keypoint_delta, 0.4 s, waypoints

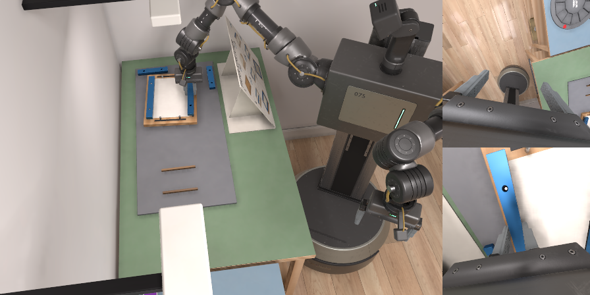R -158 1330 1287, 0 100 -1, -100 0 -4, 25. L 385 1005 491, 0 100 0, -92 0 39, 110. Base. Camera 2166, -2 80 60, 100 2 0

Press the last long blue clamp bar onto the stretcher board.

R501510500475500498524500501 L500500500
